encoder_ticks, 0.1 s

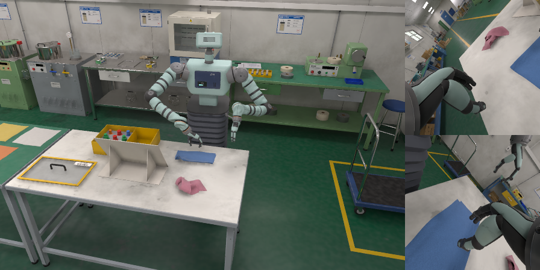R joints 61 41 -85 92 101 -41 -25, 402 -40 99, -1 0 -100, 3 100 0, 49, tips 13 8 104, 18 70 105, 3 71 105. L joints 12 43 -26 128 51 -100 75, 394 220 172, 0 -1 -100, -100 3 0, 40, tips 12 -13 104, 18 -66 105, 3 -66 105. Torso joints 371. Base. Camera 2192 256 1232, -86 -12 -50, -14 99 1
2742,2511,1086,3093,3202,1581,1768,49,13,8,104,18,70,105,3,71,105,2188,2537,1748,3505,2629,910,2907,40,12,-13,104,18,-66,105,3,-66,105,371,0,0,2048

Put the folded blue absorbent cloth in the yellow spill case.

2727,2492,1091,3058,3212,1582,1736,50,13,9,104,18,71,105,4,70,105,2188,2537,1748,3504,2629,910,2906,40,12,-13,104,18,-66,105,3,-66,105,371,0,0,2048
